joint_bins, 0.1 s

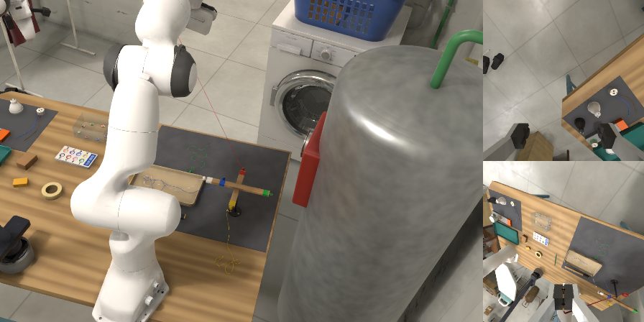R joints 9 32 -2 62 20 98 -194, 711 -192 399, -26 29 -92, 33 -87 -37, 1. L joints -64 66 84 97 -68 78 -189, 722 419 227, 6 -2 -100, -62 -79 -2, 80. Camera -525 -775 1218, 68 17 -72, 32 -95 7

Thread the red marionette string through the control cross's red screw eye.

129 124 128 135 127 124 127 0 128 128 128 128 128 128 128 255
